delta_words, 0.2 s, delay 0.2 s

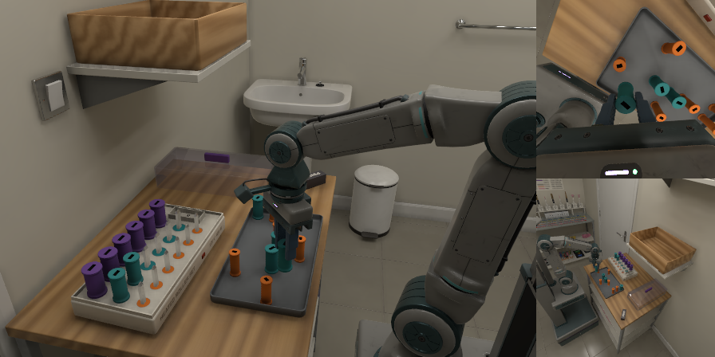R 40 507 668, 0 100 0, -46 0 89, 31. Base. Camera 1450, 0 46 89, 100 -1 0

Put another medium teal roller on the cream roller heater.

R left 94 up 27 away 21 ccw 2 close 6 B500500500
